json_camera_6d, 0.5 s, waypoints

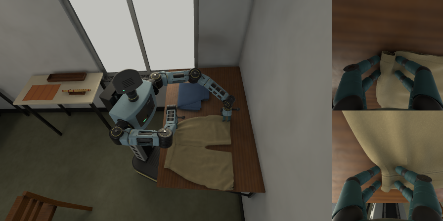R 70 119 1526, 13 58 81, -8 82 -57, 32, tips 18 -24 131, 19 24 131, -19 23 131, -19 -24 131. L 474 59 1502, 13 58 81, -7 82 -57, 32, tips 19 24 130, 19 -24 131, -19 -24 131, -19 24 130. Base. Camera 1326, -13 -57 -81
{"right": {"position": [0.070, 0.119, 1.526], "rotation": [0.988, -0.008, -0.154, -0.083, 0.817, -0.571], "gripper": 0.032, "thumb": [0.018, -0.024, 0.131], "index": [0.019, 0.024, 0.131], "middle": [-0.019, 0.023, 0.131], "ring": [-0.019, -0.024, 0.131]}, "left": {"position": [0.474, 0.059, 1.502], "rotation": [0.989, -0.019, -0.147, -0.070, 0.816, -0.573], "gripper": 0.032, "thumb": [0.019, 0.024, 0.130], "index": [0.019, -0.024, 0.131], "middle": [-0.019, -0.024, 0.131], "ring": [-0.019, 0.024, 0.130]}, "base": [0.000, 0.000, 0.000]}

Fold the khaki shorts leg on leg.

{"right": {"position": [0.070, 0.121, 1.526], "rotation": [0.988, -0.008, -0.155, -0.083, 0.818, -0.570], "gripper": 0.000, "thumb": [0.018, -0.009, 0.127], "index": [0.019, 0.002, 0.125], "middle": [-0.019, 0.002, 0.125], "ring": [-0.019, -0.002, 0.125]}, "left": {"position": [0.474, 0.061, 1.504], "rotation": [0.989, -0.017, -0.145, -0.070, 0.819, -0.570], "gripper": 0.000, "thumb": [0.019, 0.005, 0.126], "index": [0.019, 0.002, 0.122], "middle": [-0.019, 0.002, 0.122], "ring": [-0.019, -0.002, 0.122]}, "base": [0.000, 0.000, -0.001]}
